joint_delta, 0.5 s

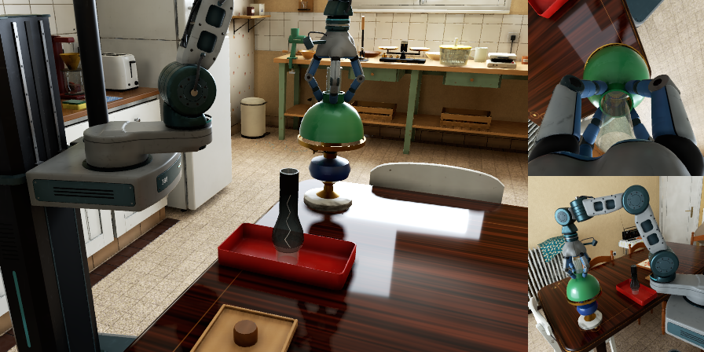R joints -17 -14 14 88 0 78 -59, 551 244 300, 0 0 -100, 0 100 0, 49, tips 0 -33 157, 34 0 157, 0 35 157, -35 0 157. Torso joints 592. Base. Camera 532 -989 526, -12 93 -35, 99 13 0

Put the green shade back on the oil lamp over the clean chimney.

R501499499509499491501485t500514495i479500491m500477491r524500491 B500500500
